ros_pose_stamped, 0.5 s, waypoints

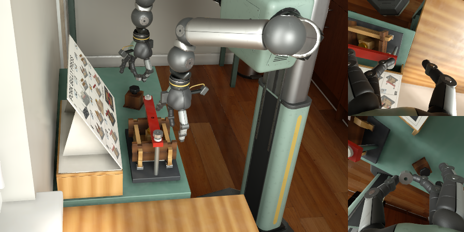R 413 -206 183, 1 -1 -100, 37 -93 1, 25, tips 0 -22 144, 23 77 145, 0 21 146, -23 78 145. L 464 217 233, 0 0 -100, 7 100 0, 61, tips 0 46 145, 23 -102 129, 0 -32 147, -23 -103 129. Base. Camera 1033 1304 1078, -38 -74 -55, -91 42 6
right_pose: {position: {x: 0.4132, y: -0.2065, z: 0.1832}, orientation: {x: 0.982, y: 0.187, z: 0.004, w: 0.003}}
right_gripper: {position: 0.0253}
right_thumb: {thumb_x: 0.0000, thumb_y: -0.0225, thumb_z: 0.1442}
right_index: {index_x: 0.0230, index_y: 0.0771, index_z: 0.1452}
right_middle: {middle_x: 0.0000, middle_y: 0.0206, middle_z: 0.1464}
right_ring: {ring_x: -0.0230, ring_y: 0.0777, ring_z: 0.1451}
left_pose: {position: {x: 0.4644, y: 0.2172, z: 0.2327}, orientation: {x: -0.037, y: -0.999, z: -0.002, w: 0.001}}
left_gripper: {position: 0.0607}
left_thumb: {thumb_x: 0.0000, thumb_y: 0.0463, thumb_z: 0.1451}
left_index: {index_x: 0.0230, index_y: -0.1022, index_z: 0.1293}
left_middle: {middle_x: 0.0000, middle_y: -0.0321, middle_z: 0.1468}
left_ring: {ring_x: -0.0230, ring_y: -0.1025, ring_z: 0.1291}
base: {forward: 0.0000, left: 0.0000, turn_left: 0.000}

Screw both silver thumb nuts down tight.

right_pose: {position: {x: 0.4258, y: -0.0958, z: 0.2156}, orientation: {x: 0.917, y: 0.398, z: 0.002, w: 0.002}}
right_gripper: {position: 0.0104}
right_thumb: {thumb_x: 0.0000, thumb_y: -0.0081, thumb_z: 0.1392}
right_index: {index_x: 0.0230, index_y: 0.0772, index_z: 0.1451}
right_middle: {middle_x: 0.0000, middle_y: -0.0016, middle_z: 0.1381}
right_ring: {ring_x: -0.0230, ring_y: 0.0776, ring_z: 0.1452}
left_pose: {position: {x: 0.4851, y: 0.1857, z: 0.2312}, orientation: {x: 0.320, y: -0.947, z: 0.001, w: 0.001}}
left_gripper: {position: 0.0423}
left_thumb: {thumb_x: 0.0000, thumb_y: 0.0369, thumb_z: 0.1442}
left_index: {index_x: 0.0230, index_y: -0.1015, index_z: 0.1300}
left_middle: {middle_x: 0.0000, middle_y: -0.0242, middle_z: 0.1458}
left_ring: {ring_x: -0.0230, ring_y: -0.1015, ring_z: 0.1301}
base: {forward: 0.0000, left: -0.0004, turn_left: 0.000}
